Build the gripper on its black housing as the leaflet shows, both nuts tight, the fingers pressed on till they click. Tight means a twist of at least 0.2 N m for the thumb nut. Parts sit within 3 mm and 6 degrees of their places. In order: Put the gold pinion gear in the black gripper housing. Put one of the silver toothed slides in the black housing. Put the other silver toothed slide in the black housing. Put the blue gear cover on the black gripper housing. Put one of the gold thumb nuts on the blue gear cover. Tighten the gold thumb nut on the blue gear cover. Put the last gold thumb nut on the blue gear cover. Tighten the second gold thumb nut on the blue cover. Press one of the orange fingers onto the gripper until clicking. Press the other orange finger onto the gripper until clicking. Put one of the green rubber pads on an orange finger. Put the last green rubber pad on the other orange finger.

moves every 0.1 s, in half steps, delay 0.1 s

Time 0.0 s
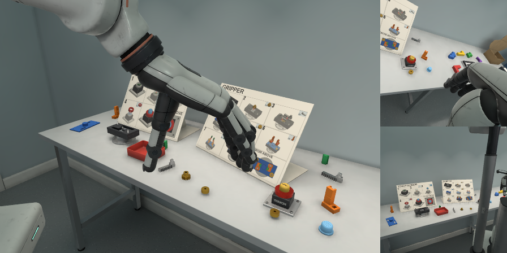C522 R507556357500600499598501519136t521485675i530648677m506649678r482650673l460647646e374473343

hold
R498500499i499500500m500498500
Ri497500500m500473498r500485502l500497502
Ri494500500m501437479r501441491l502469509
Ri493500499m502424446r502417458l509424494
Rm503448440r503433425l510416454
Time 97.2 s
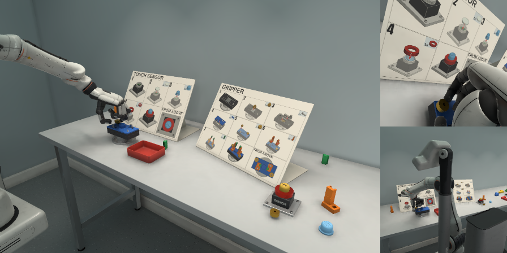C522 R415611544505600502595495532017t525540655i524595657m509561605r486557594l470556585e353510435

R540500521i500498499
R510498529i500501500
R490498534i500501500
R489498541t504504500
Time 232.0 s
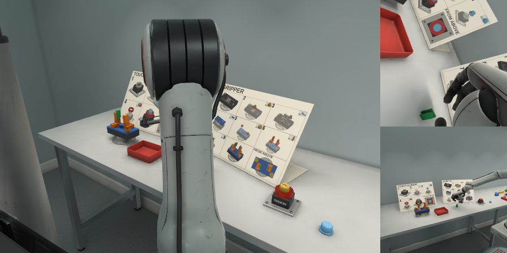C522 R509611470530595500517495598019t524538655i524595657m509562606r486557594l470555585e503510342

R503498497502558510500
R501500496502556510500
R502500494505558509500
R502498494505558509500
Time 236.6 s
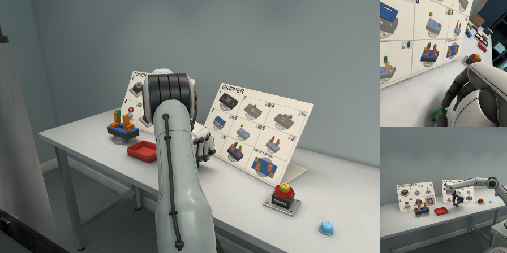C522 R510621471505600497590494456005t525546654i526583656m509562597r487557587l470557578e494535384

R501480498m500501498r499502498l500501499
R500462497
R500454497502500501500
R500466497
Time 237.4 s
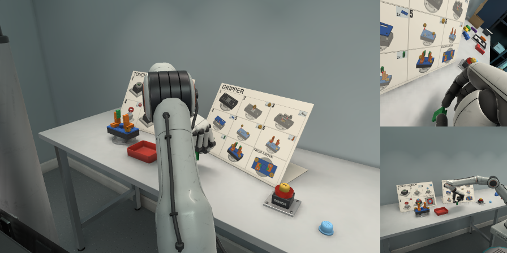C522 R510613471504600498590495456006t525546654i525583656m509562595r486558584l470558576e494533382

R486482507500488500500
R475466518500474500500t500504499i500496499m500500501r500501501l500499501
R459450531501462498500
R448440537501454498500
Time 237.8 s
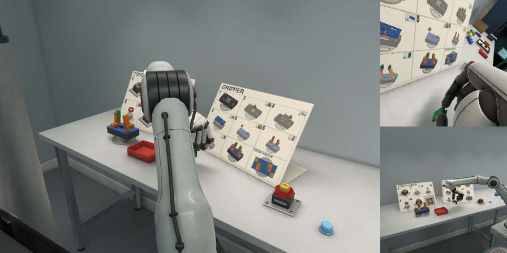C522 R506608475505600498595495468006t524546654i525583657m509562595r486559585l469557577e492532381

R441438542500448500500
R440440544502446501500
R440448544503448500500
R440452544503448500500
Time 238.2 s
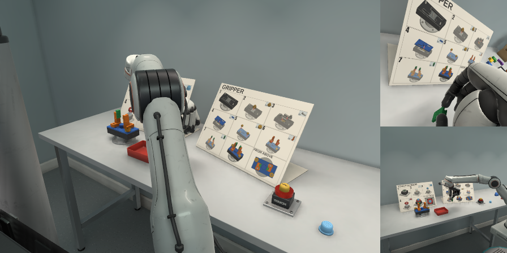C522 R493596485506600499600494506006t524546655i525583657m509562595r486559585l469557577e487532379

R442456545503448500500
R442460545503448500500
R452470536504456501500
R464480525503468503500
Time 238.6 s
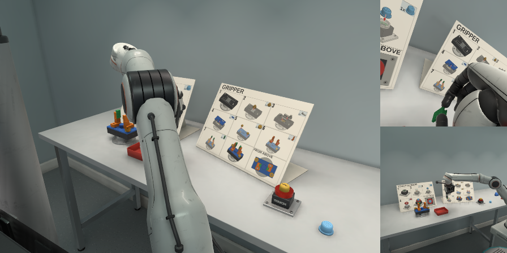C522 R481587495507600500590493543006t524546655i525583657m509562595r486559585l469557577e484532378

R481488513503484503500
hold
hold
hold
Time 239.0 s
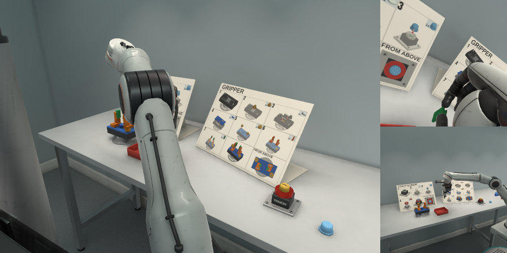C522 R477586498506600501585494553006t524546655i525583657m509562595r486559585l469557577e484532378

B500501500
B501509500
B503522500
B505537500
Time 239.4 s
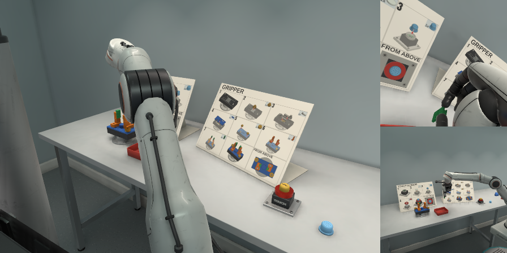C522 R475585499506600502585494552006t524546654i525583657m509562595r486559585l469557577e481531380

B506549500
R498498499 B506554500
B506554500
B506549500
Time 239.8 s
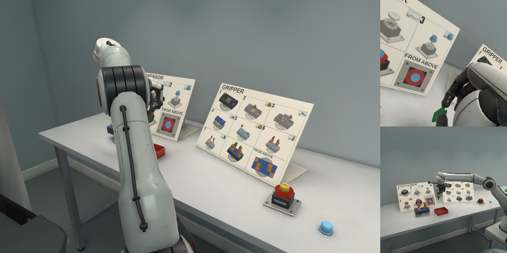C522 R458586512506600502585494552006t524546654i525583657m509562595r486559585l469557577e463532394

B505540500
B503526500
hold
hold
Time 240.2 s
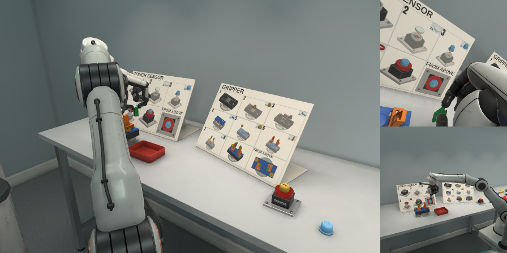C522 R446586521506600502585494552006t524546655i525583657m509562595r486559585l469557577e453531401

hold
hold
hold
hold
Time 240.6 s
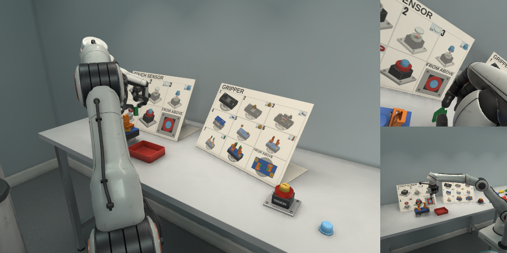C522 R446586521506600502585494552006t524546654i525583657m509562595r486559585l469557577e453531401

hold
R481490513500486500500
R463484529501472498500
R452486536503466497500
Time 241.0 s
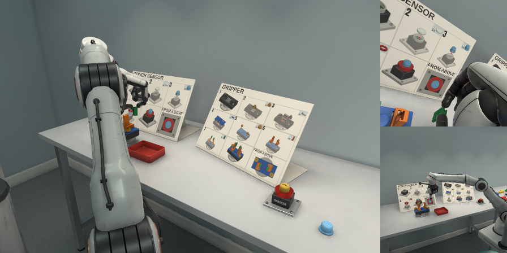C522 R443584523506600502581494559006t524546654i525583657m509562595r486559585l469557577e452533402

R452490536503462500500
R460496529503468500500
R475500518503478500500
R486502507
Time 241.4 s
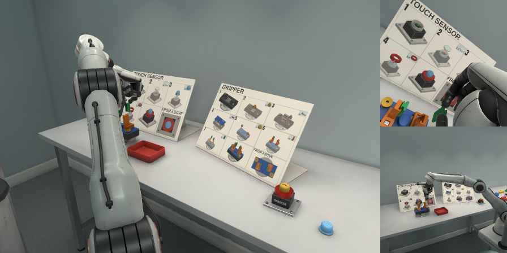C522 R434584531507600504565492576006t524546654i525583657m509562595r486559585l469557577e451536404

R497498500503496503500
hold
hold
R498496499
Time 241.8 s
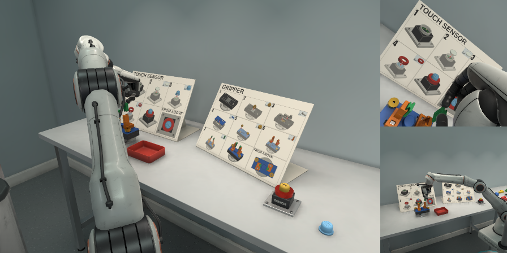C522 R433584532506600505562492578006t524546654i525583657m509562595r486559585l469557577e451535403

R496498499501502498500
R493498499503502497500
R491500498
R491500498503500497500
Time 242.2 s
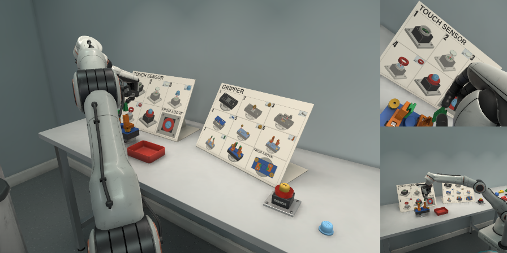C522 R432584532508600506563491577006t524546654i525583657m509562595r486559585l469557577e450536404

R491502498503500497500
R493504496504502498500
R497506497504502498500
R497506497
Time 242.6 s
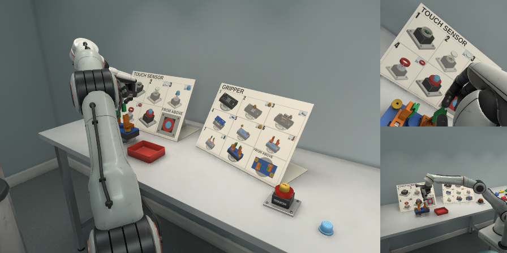C522 R431585532509599508563488577006t524546654i525583657m509562595r486559585l469557577e449535403

R500508497
R501508496
R503508497
R501506498
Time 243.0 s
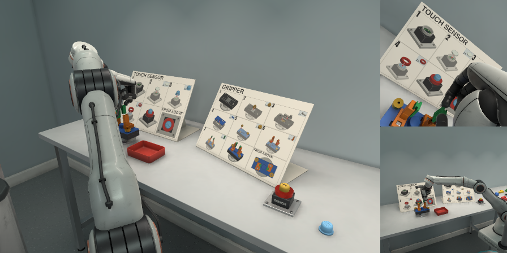C522 R430587532510599508563487577006t524546654i525583657m509562595r486559585l469557577e449535403

R501508498
R500510497
R500510497
R500508497
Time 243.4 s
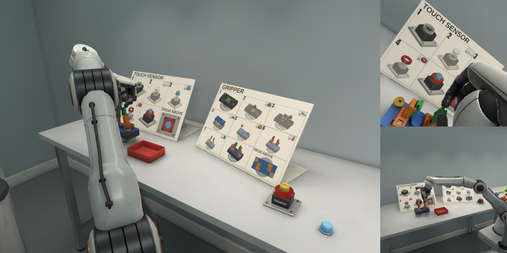C522 R430590532510599508563487577006t524546654i525583657m509562595r486559585l469557577e449535403

R503508497
R503508497
R501508498
R501506498
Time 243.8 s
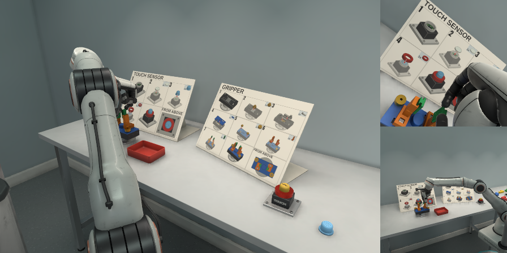C522 R430592532510599508563487577006t524546654i525583657m509562595r486559585l469557577e449535403

R503508497t502504499
R503508497
R501508498
R501506498
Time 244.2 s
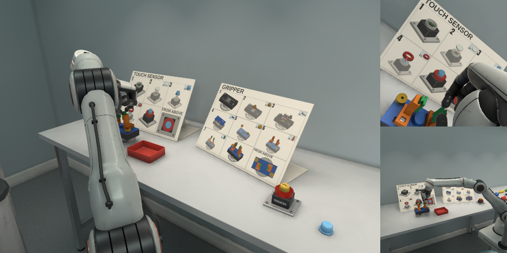C522 R431594532510599508563487577006t525546655i525583657m509562595r486559585l469557577e449535403

R501504496
R500498497
hold
R501498498
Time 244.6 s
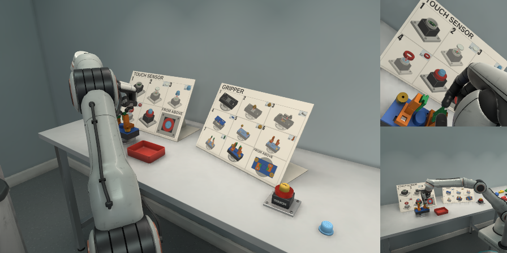C522 R430595532510599508563487577006t526546655i525583657m509562595r486559585l469557577e449535403

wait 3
Rt500503499i501497499
Rt500501500i500499500
Rt500499500i500501500
Rt500498500i500501500
Rt500498500i500502500
Rt500497500i499503500
Rt500494501i499507500m500500502r500500501l500500501
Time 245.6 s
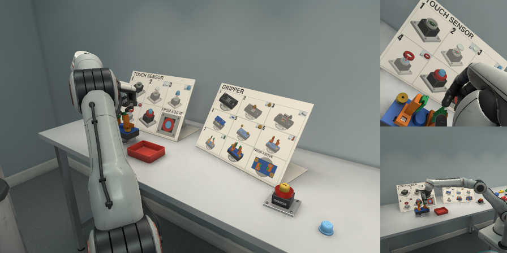C522 R431595532510599508563487577009t525544655i525585657m509562596r486559585l469557577e449535403

Rt499490500i499511499m500499505r500498504l501499503
Ri499510499m500499507r500498505l501498504
Rt499497499m499500506r500498504l501498504
Rm499501504r500500503l501500502
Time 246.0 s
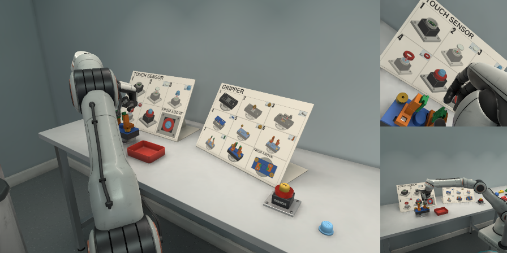C522 R431595532510599508563487577024t525534655i524597656m509561602r486557590l469555581e449535403

Rr500500503l501500502
R501496496l500501502
R501490496m500500501
R500480497r500500501
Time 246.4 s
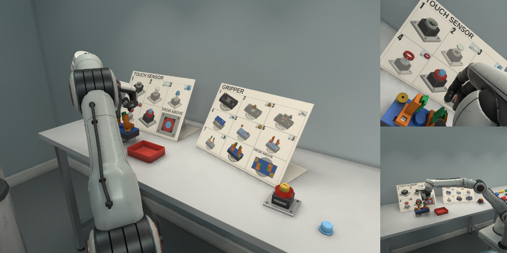C522 R431595532510599508563487577024t524535654i524598656m508562605r486557593l470555584e449535403

R500468497
R502460494
R511456481
R522454464
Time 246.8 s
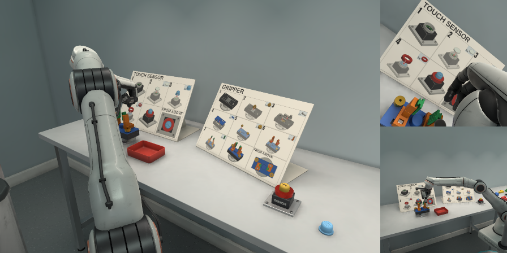C522 R431588532510599508563487577024t524535654i524598656m508562605r486557594l469556584e450533401

R536442444
R544430432
R540430434
R533442444498500499500
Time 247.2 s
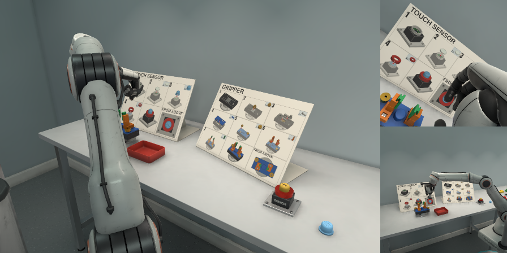C522 R438575520510599509563487577024t524535654i524598656m508562605r486557594l469556584e456521388

R525460461
R517472473
R510486485
hold
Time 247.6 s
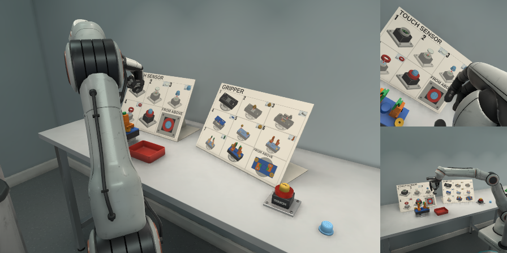C522 R443567512510599509563487577024t524535654i524598656m508562605r486557594l469556584e459517382

hold
hold
hold
hold
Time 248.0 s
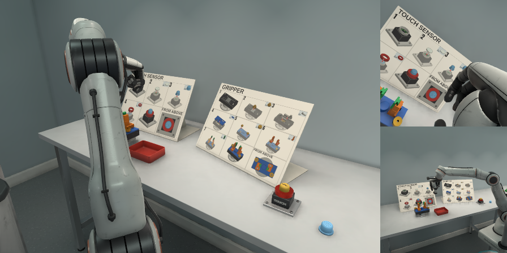C522 R443567512510599508563487577024t524535654i524598656m508562605r486557594l469556584e459518382

hold
hold
hold
hold
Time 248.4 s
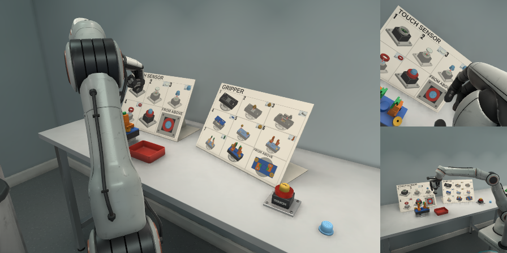C522 R443567512510599508563487577024t524535654i524598656m508562605r486557594l469556584e459518382

hold
hold
hold
hold
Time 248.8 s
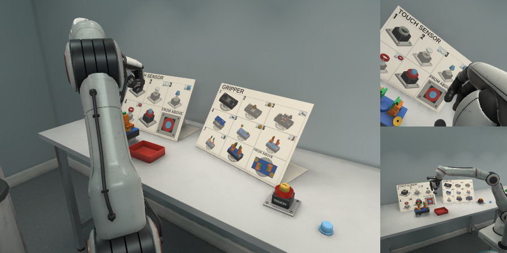C522 R443567512510599508563487577024t524535654i524598656m508562605r486557594l469556584e459518382

done
